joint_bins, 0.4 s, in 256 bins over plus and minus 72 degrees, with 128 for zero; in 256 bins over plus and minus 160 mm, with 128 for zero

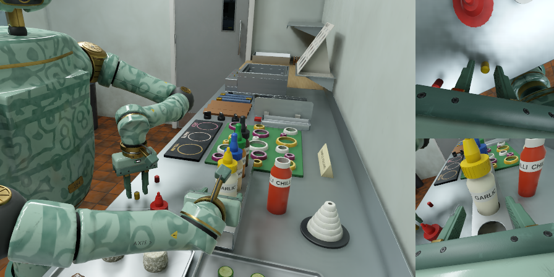R joints 81 30 -96 72 -31 51 -110, 551 -4 986, -1 95 -30, 100 0 -1, 72. L joints 70 27 -89 129 105 -118 -84, 293 68 903, -1 0 -100, -71 -71 1, 35. Torso joints 342. Base. Camera 666 -598 1387, -23 89 -39, 97 26 2

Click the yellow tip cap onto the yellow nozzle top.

128 128 128 128 128 128 128 167 127 129 128 128 126 129 128 15 128 128 128 128
